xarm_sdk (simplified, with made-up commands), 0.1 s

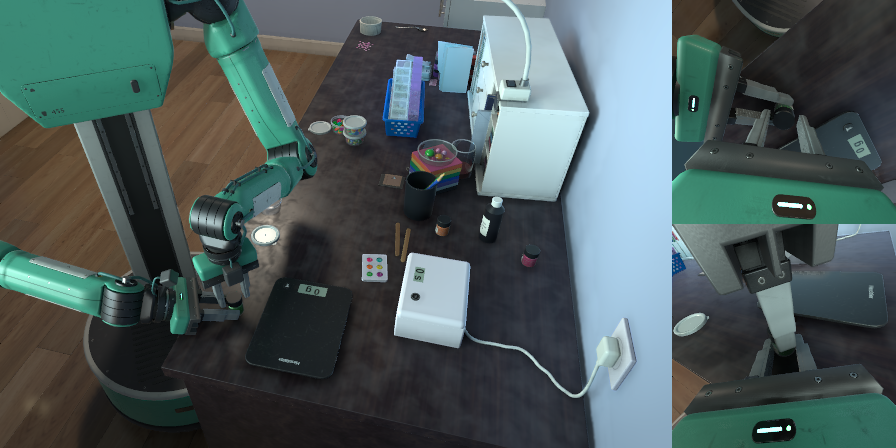R 445 140 15, 9 92 -39, 99 -10 1, 30. L 445 148 49, 1 0 -100, -15 99 0, 41. Camera 1143 90 857, -68 28 -68, 38 93 0
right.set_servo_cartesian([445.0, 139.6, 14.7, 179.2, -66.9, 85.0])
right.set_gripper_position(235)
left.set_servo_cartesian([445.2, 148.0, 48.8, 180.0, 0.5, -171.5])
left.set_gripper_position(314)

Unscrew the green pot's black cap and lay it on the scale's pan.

right.set_servo_cartesian([445.0, 139.4, 14.8, 179.0, -67.0, 85.2])
right.set_gripper_position(2)
left.set_servo_cartesian([446.0, 147.5, 49.2, 180.1, 0.5, -200.4])
